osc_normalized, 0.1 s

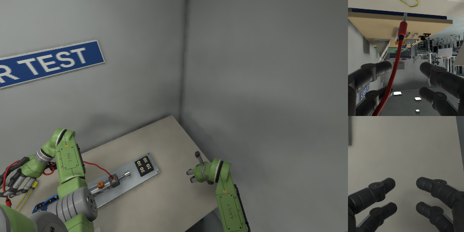R 428 -97 121, 37 21 -91, 50 -87 0, 26, tips 18 -21 146, 18 21 146, -18 21 146, -18 -20 146. L 280 625 272, -66 67 -33, -72 -69 4, 35, tips 18 25 147, 18 -26 147, -18 -25 147, -18 26 146. Base. Camera 111 4 869, 68 2 -73, 3 -100 0

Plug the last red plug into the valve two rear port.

[0.000, 0.000, 0.000, 0.000, 0.000, 0.000, 0.59, 0.000, 0.000, 0.000, 0.000, 0.000, 0.000, 0.000, 0.000, 0.000, 0.000, 0.000, 0.000, 0.046, -0.095, -0.028, -0.060, 0.084, -0.062, 0.58, 0.000, -0.016, 0.000, 0.000, 0.013, 0.000, 0.000, 0.013, 0.000, 0.000, -0.010, 0.000, 0.000, 0.000, 0.000]
